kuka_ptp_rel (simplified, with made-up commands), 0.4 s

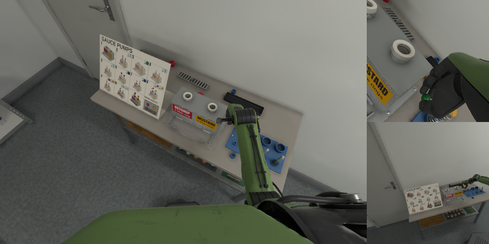R joints 7 9 90 -60 13, 530 -238 148, 1 -2 -100, 98 -19 1, 10, tips 15 34 124, 24 58 125, 6 60 125, -10 43 56. Torso joints 907. Base. Camera 117 -3 865, 50 -2 -87, -4 -100 0

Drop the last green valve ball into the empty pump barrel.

PTP_REL {A1 10.32, A2 -5.73, A3 -3.25, A4 -6.80, A5 -7.59}
GRIP(0.0)
